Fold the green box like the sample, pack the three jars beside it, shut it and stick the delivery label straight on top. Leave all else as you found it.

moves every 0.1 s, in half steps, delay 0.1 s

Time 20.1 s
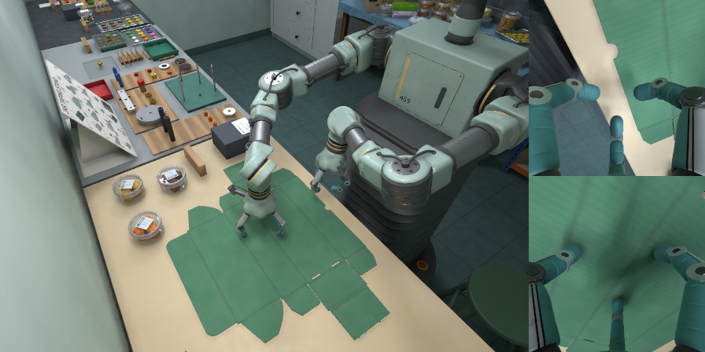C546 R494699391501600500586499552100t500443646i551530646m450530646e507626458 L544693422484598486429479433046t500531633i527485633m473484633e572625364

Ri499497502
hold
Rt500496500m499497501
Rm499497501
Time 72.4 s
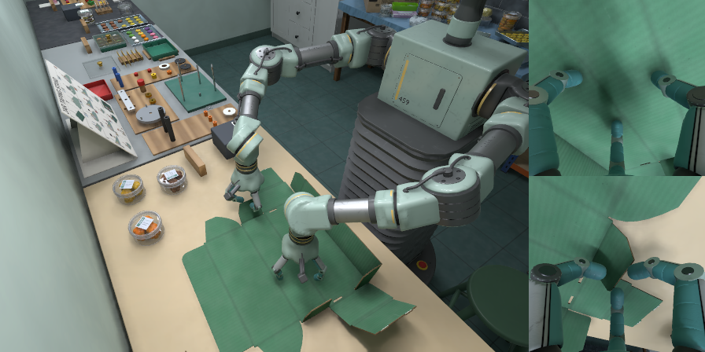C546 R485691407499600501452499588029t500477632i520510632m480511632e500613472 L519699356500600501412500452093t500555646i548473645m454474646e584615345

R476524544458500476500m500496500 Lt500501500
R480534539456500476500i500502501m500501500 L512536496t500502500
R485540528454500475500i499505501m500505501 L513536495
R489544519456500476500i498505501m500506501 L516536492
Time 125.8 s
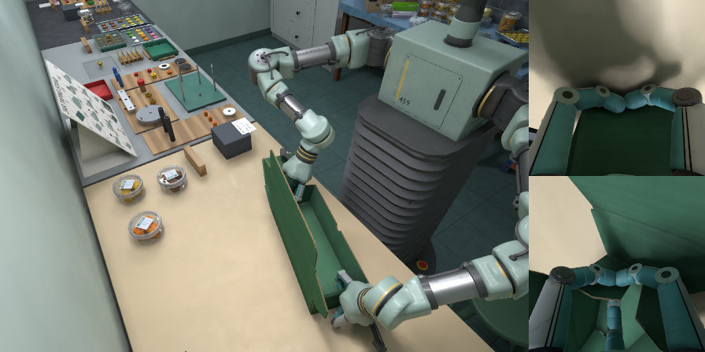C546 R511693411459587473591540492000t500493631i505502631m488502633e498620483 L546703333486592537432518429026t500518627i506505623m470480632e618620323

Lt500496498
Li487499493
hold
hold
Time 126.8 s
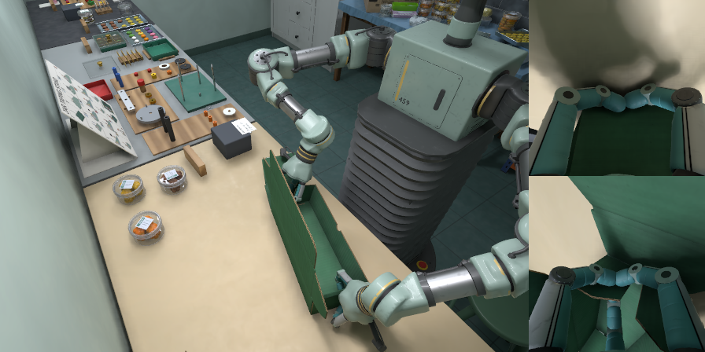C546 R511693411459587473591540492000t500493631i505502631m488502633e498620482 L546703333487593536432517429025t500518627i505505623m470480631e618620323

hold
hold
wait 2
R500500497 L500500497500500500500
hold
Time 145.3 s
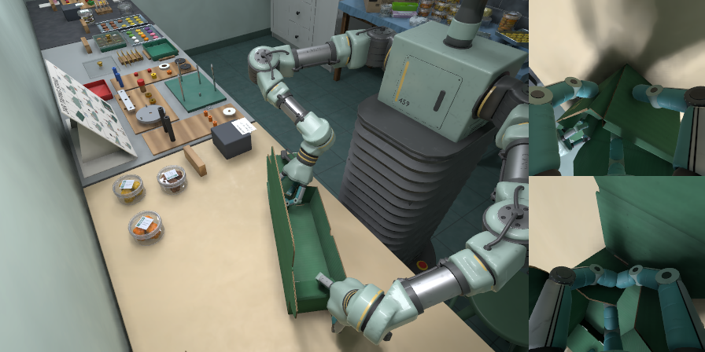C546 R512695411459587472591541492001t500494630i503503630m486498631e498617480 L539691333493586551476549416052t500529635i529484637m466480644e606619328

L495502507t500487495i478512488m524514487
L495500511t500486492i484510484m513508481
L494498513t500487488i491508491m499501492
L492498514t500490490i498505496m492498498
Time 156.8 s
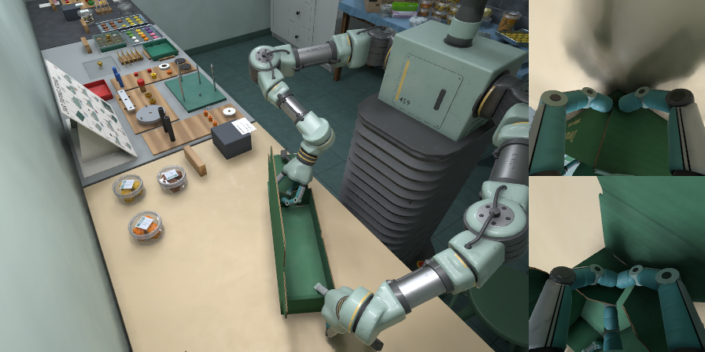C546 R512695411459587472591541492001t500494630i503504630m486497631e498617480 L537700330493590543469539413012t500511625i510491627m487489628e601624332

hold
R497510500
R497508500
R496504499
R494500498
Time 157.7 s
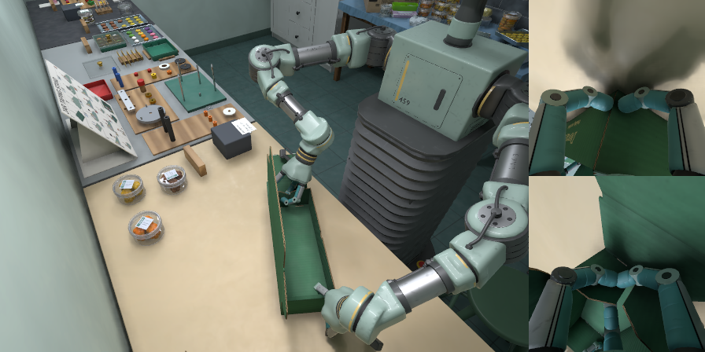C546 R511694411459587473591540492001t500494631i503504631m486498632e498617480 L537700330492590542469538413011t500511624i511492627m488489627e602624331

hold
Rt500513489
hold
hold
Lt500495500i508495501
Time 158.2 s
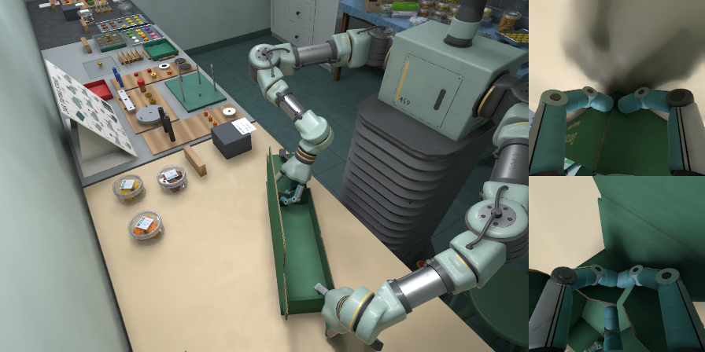C546 R511694411459587473591541492001t500494631i503504631m486498632e498617480 L537700330492590542469538413011t500511624i510492627m488488627e602624331

Li513494508
Li514495508
Li506498506
Li499500504
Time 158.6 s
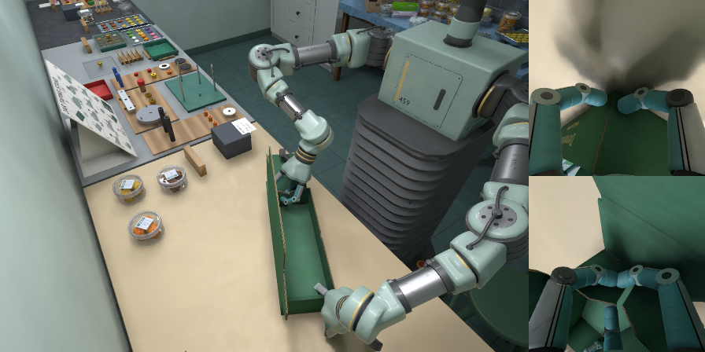C546 R510694412459587473591541492001t500494631i503504631m486498632e498616480 L537701329491591541468537413019t500510623i522487633m489487626e602624331

Li497501504
Li498500504
hold
hold
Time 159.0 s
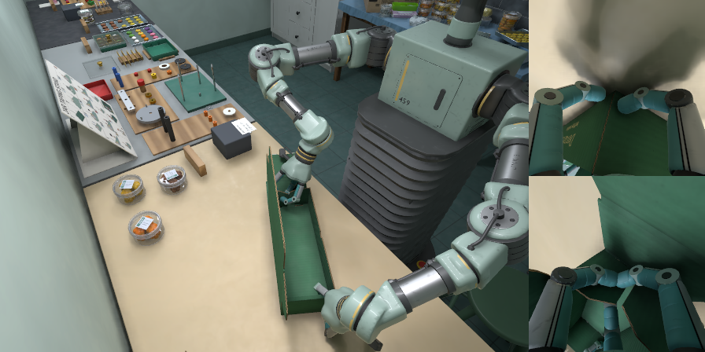C546 R510694412459587473591541492001t500494631i503504631m486498632e498616480 L537701329490591541468536412018t500510623i520487639m489487626e603624331

hold
L520548502
L520552502
L522554503
L522556503
hold
L522556503
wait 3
L517540504506500492500
L510526502505500493500
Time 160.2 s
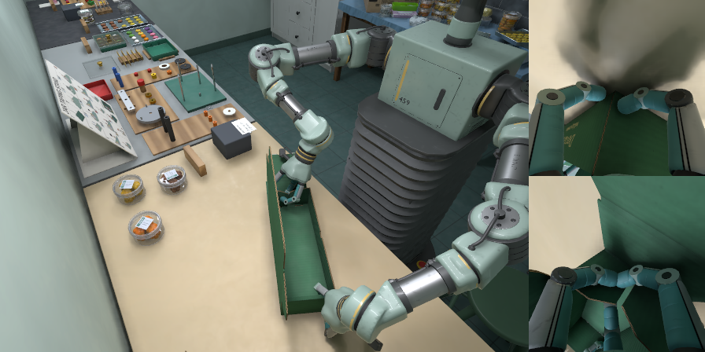C546 R510694412459587473591541492001t500494631i503504631m486498632e498616480 L536701329490591541468536412018t500510623i520487639m489487626e603624330

L506510502502500497500
L503496502503498500500
R496498499497492500500 L520496509503490500500e530484482
R491496499497482500500 L539496518503482500500i502499502
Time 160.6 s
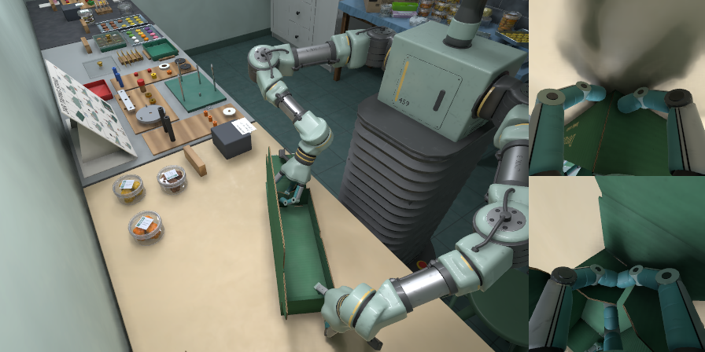C546 R510694411459587474591540492001t500494631i503504631m486498632e498617480 L536700329490591539468535412017t500510625i520487639m490487627e604623330

R488496499497476500500 L558498526503476500500
R487498501498474499500 L567500533503472500500
R487498498498472499500 L568500536504472501500t500494498
R483500496498472499500 L567500537504472501500
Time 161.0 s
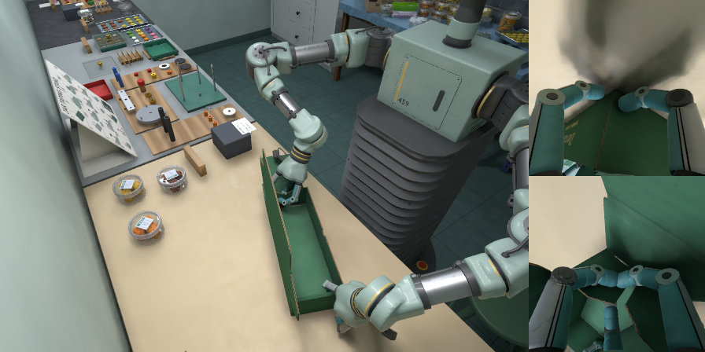C546 R508694410464587468591540506001t500495631i503504630m486498632e497616486 L545700333484592537481534408019t500511626i521487640m490488628e618618322

R483500493497472500500 L564500538504472501500
R481500492497472500500 L563500539504472501500
R484502491499472502500 L562500541503472500500
R485502490500472500500e498496516 L560500543503472500500
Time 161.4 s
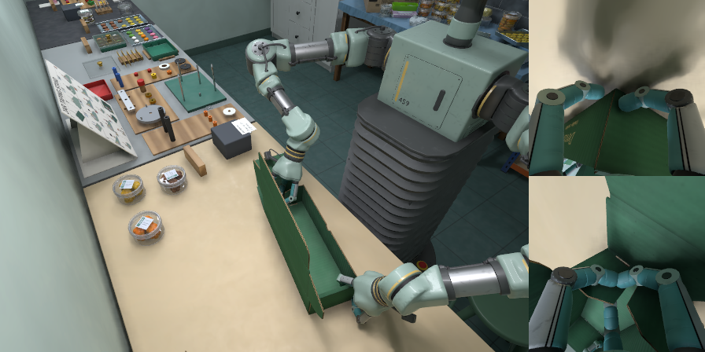C546 R505694409469587462589540520001t500495630i503504630m486498632e497615491 L554700338479591535495534406019t500512626i521487640m490488628e631616318

R486502488498472499500e499494512 L558500543503472500500
R488502486498474499500 L553500542504472501500
R490502490498482499500 L540500533
hold
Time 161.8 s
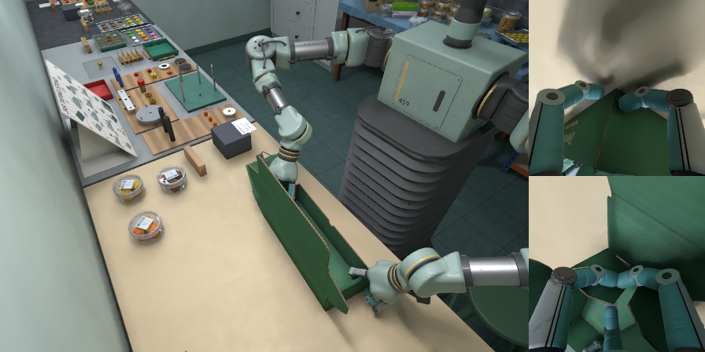C546 R504694407474587459586540531001t500495630i503504630m486498632e497614492 L561700343474591532508535407019t500512626i521487640m490488628e638615317

R497502498
L505500506502498501500
hold
hold
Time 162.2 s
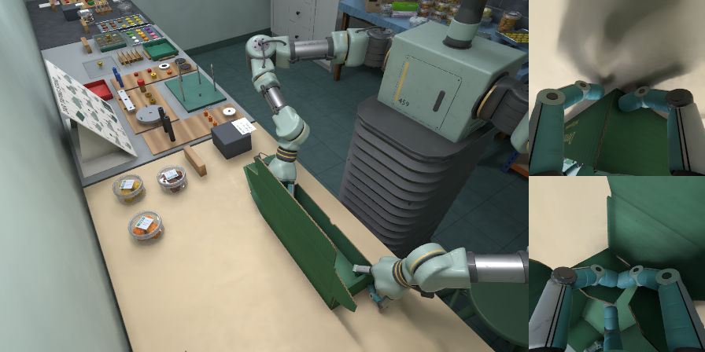C546 R504694407476587458585540534001t500495630i503504630m486498632e497614492 L563700345474591531511535407019t500512626i521487640m490488628e641615317

hold
hold
L500502503507500505500
L502502501511500505500
L502504501514500508500
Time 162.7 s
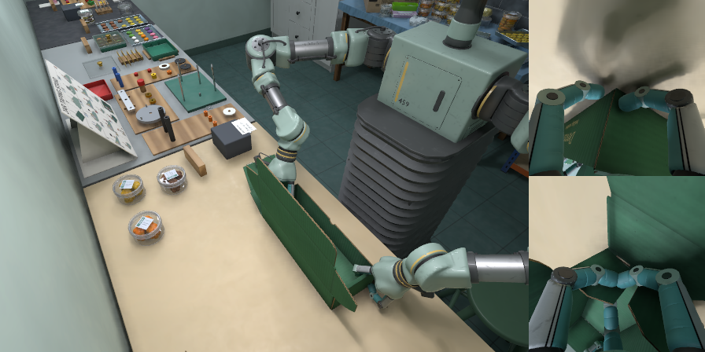C546 R504694406476587458585540534001t500495630i503504630m486498632e497614492 L563700345473591532511536407019t500512626i521487640m490488628e642615316

L502504501514500508500
L502510501
L503514502
L503518502
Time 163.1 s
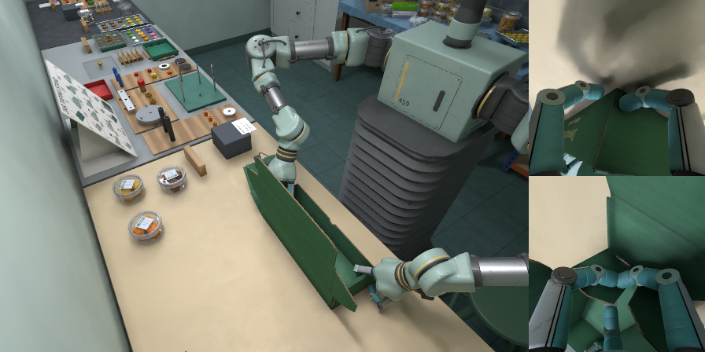C546 R503694407475587458585540534001t500495630i503504630m486498632e497614492 L563700345471589535509539408019t500512626i521487640m490488628e643617316

L503524502
L503528502
L505530503
L505534503
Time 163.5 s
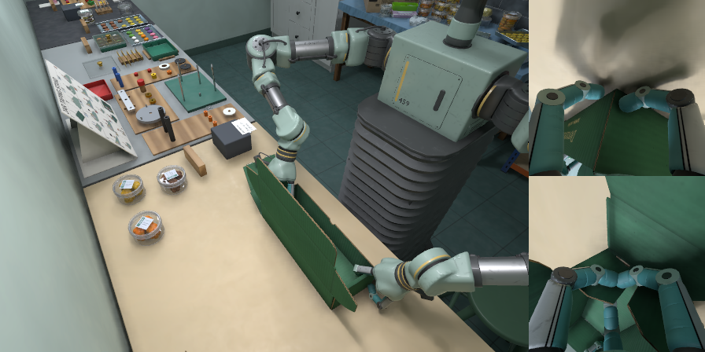C546 R503693407475587458585540534001t500495630i503504630m486498632e497614492 L563700345470589534509538408019t500512624i521487640m490488627e643617316

L505538503
hold
L507536505
Li501500501
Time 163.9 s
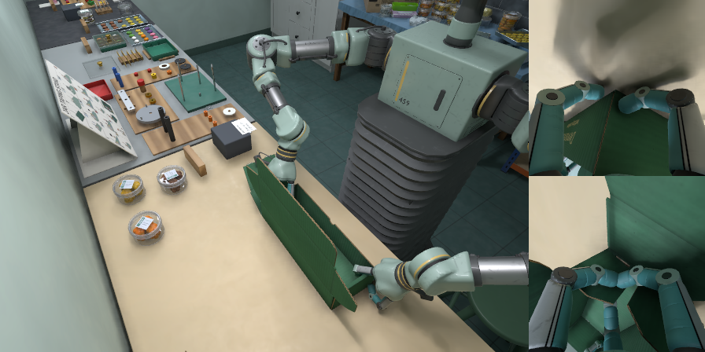C546 R503693407475587458585540534001t500495630i503504630m486498632e497614492 L563701345470589533508537408019t500511623i521486640m490488627e643617317

Li502501501
Li502501502
Li503501502
Li504502503
hold
Rt500510492i486489486m523493483 L507534505
Rt500495504i502498501m509501498 L505532503
Rt500474511i524511511m487513509 L505530503i501500500
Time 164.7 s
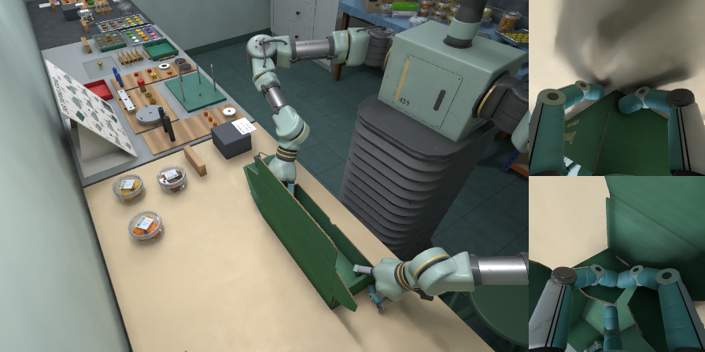C546 R504694407475587458585540534001t500494631i503504631m485497632e497614492 L563701345470589534509538408019t500512623i521487641m490488627e643617317

Rt500469512i532516513m477519511 Li502500500
Rt500467509m474521509 Li503500500
Rt500482503i521512504m486515504 Li504502501
R505488503500506497500t500491501i515509502m497508501 Li504503501
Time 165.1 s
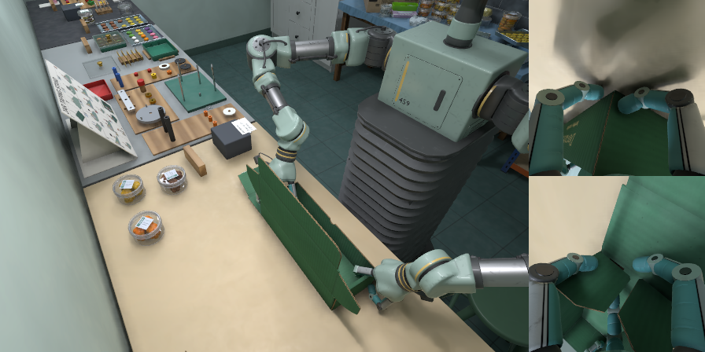C546 R503694407476587458585540533058t500462643i529516642m464515643e497614492 L563701345469589535509539408019t500511623i522486640m490488627e643618316

R513464506501518491500t500498500i513508501m502503500 Li504503502
R519442511503532485500t500501499i510507501
R525428513504540481500i505505500
R528422515505542479500i501502500 Li501502501
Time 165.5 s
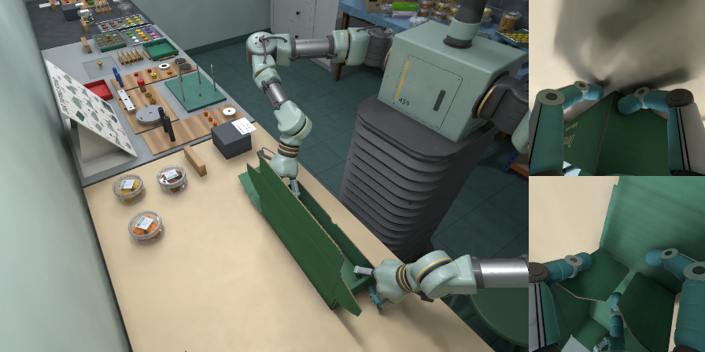C546 R506687408476589462591534522072t500458643i543525644m464521643e497610492 L563701345469588536509540409019t500511623i521485640m491488627e644618316

R527420517504542481500i495497500e504446491 Li501503501
R527416521505540479500t500501501i493496500 Li502505501
R526408528503532475500i494496500 Li503507502
R521404539500524468500 Li504508502
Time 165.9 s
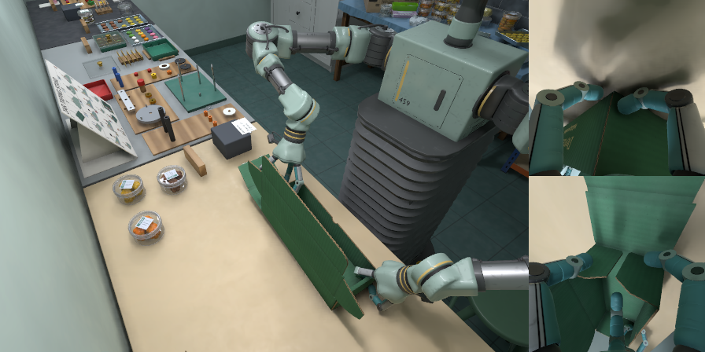C546 R510674412479593469597523501068t500459643i537522644m464521643e497602493 L563701344468587537509541409019t500510622i521485640m491488626e644618316

R514402554497518463500 Li504510502
R499416568492516463500
R481440579488520465500
R464464589483526468500
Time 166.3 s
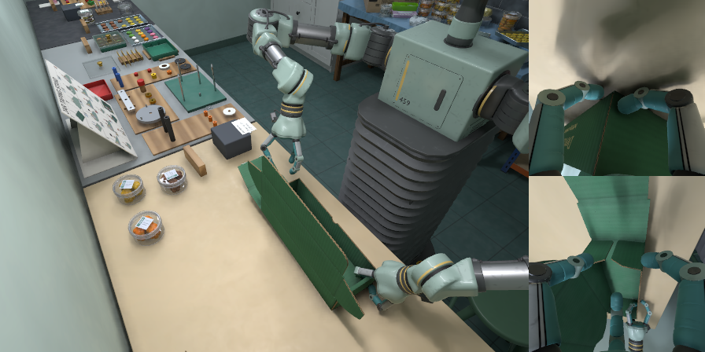C546 R512661420492594468600506492067t500459643i536521644m464521643e498598503 L563701345468587537509542410018t500510623i521486641m491488627e644618317

R455482595482530470500 Li501502500
R450492599482534470500 Li502502500
R447496600485534470500 Li503503500
R448500598485534470500 Li504504500
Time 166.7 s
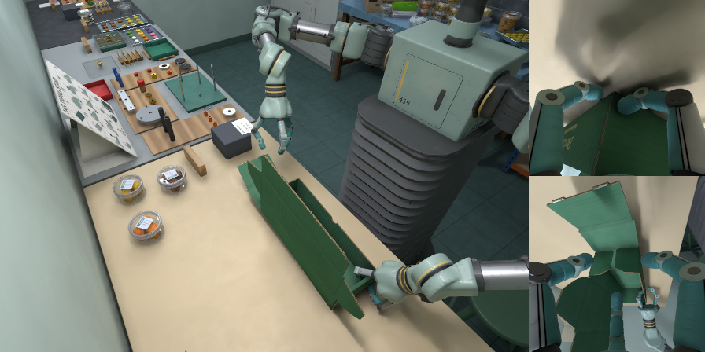C546 R504658436502591458595485474067t500459643i536521644m464521643e504604531 L563701345468587537509541409019t500510622i521485640m491488626e644618317

R451508593485532470500 Li504505501
R461526583483532468500 Li505506502
R475548570481530467500
R487570557481528467500
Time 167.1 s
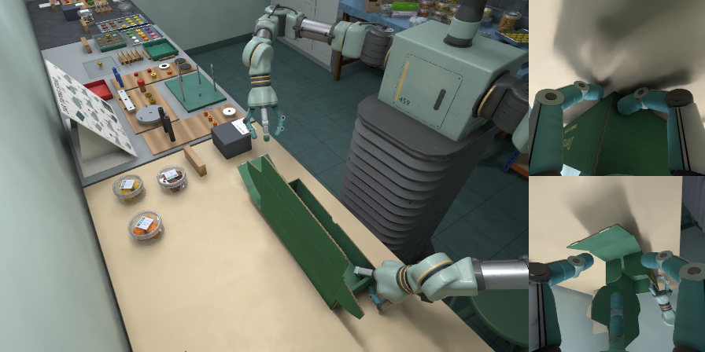C546 R498660449509586450587469461067t500459643i536521644m464521643e510608544 L563701345468587537509541409019t500510622i522486640m491488626e644618317

R498586548480528466500 Li501502502
R503578537484524471500 Li501503502
R505552523 Li502503503
Li502504503
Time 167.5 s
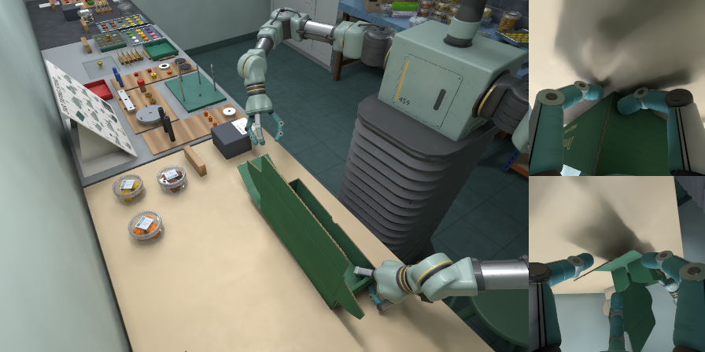C546 R498673457516578439573449454067t500459643i536521644m464521643e518615554 L563701345468588537509541409018t500510623i521486640m491488626e644618317

Li503505503
Li504506503
hold
L503526507t500496500i501501500m508510493
L502512504t500499500i500501500m503504498
L502498501500500500500t500501500i500500501m499500500
